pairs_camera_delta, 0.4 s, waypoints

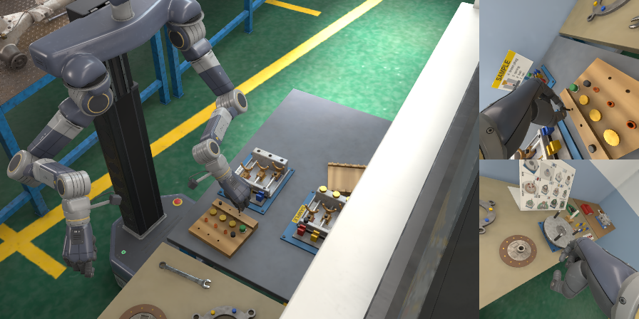R -397 289 1321, 2 70 71, 8 71 -70, 10, tips 18 29 106, 18 65 108, 6 43 74, -10 40 66, -21 39 59. L -1 159 1643, 15 58 80, -73 -48 49, 0, tips 15 -35 125, 16 -57 126, 6 -44 68, -10 -40 60, -21 -40 54. Base. Camera 1358, -2 -70 -71

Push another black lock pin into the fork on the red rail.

R: position x=+0 y=+0 z=+0 rotation rx=-0.1 ry=+0.0 rz=+0.0 grip=+1 thumb thumb_x=+0 thumb_y=+0 thumb_z=+0 index index_x=+0 index_y=+0 index_z=+0 middle middle_x=+0 middle_y=+0 middle_z=+0 ring ring_x=+0 ring_y=+0 ring_z=+0 little little_x=+1 little_y=+0 little_z=+0 | L: position x=+6 y=-61 z=+29 rotation rx=+0.0 ry=-2.4 rz=-2.4 thumb thumb_x=+1 thumb_y=-9 thumb_z=-3 index index_x=+1 index_y=+9 index_z=-3 middle middle_x=+0 middle_y=-1 middle_z=-3 ring ring_x=+0 ring_y=-1 ring_z=-1 little little_x=+0 little_y=-1 little_z=-1 | base forward=+0 left=+0 turn_left=+0.0
